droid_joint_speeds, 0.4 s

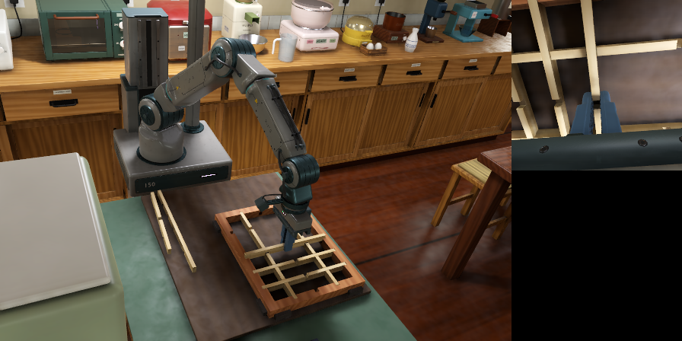R joints -28 41 -17 82 12 57 98, 631 177 844, 3 0 -100, -100 -1 -3, 8. Torso joints 405. Base. Camera 1312 -316 1627, -72 40 -56, 41 91 12

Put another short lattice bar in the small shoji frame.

[0.01, 0.07, 0.01, -0.03, 0.01, -0.01, -0.01, 1.00, 0.000, 0.000, 0.000, 0.000]
